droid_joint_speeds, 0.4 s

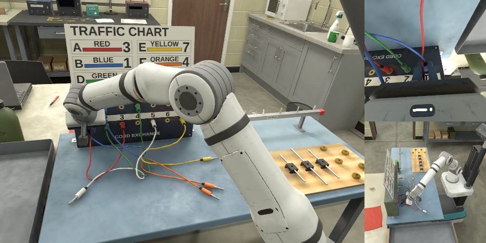R joints -38 38 79 -37 41 66, 686 372 956, 59 -4 -80, 7 100 0, 13. Torso joints 407. Base. Camera -108 362 1464, 79 -33 -52, -34 -94 8

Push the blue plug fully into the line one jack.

[-0.01, -0.01, 0.01, 0.02, 0.02, -0.02, 0.67, 0.000, 0.000, 0.000, 0.000]
